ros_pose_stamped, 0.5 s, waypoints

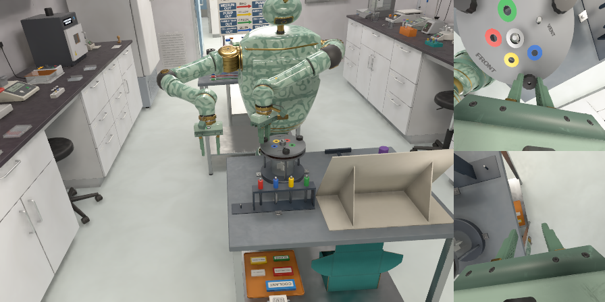R 480 -348 146, 20 0 -98, 0 -100 0, 50. L 429 -125 160, 0 0 -100, 65 -76 0, 25. Base. Camera 1685 -284 821, -87 0 -49, 4 100 -7
right_pose: {position: {x: 0.4803, y: -0.3485, z: 0.1457}, orientation: {x: -0.995, y: -0.001, z: -0.101, w: 0.002}}
right_gripper: {position: 0.0500}
left_pose: {position: {x: 0.4293, y: -0.1253, z: 0.1595}, orientation: {x: 0.937, y: 0.349, z: 0.002, w: 0.001}}
left_gripper: {position: 0.0249}
base: {forward: 0.0000, left: 0.0000, turn_left: 0.000}

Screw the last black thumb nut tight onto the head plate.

right_pose: {position: {x: 0.4803, y: -0.3484, z: 0.1458}, orientation: {x: -0.995, y: -0.001, z: -0.102, w: 0.001}}
left_pose: {position: {x: 0.4288, y: -0.1255, z: 0.1590}, orientation: {x: 0.997, y: -0.080, z: 0.005, w: 0.003}}
left_gripper: {position: 0.0000}
base: {forward: 0.0000, left: -0.0001, turn_left: 0.000}
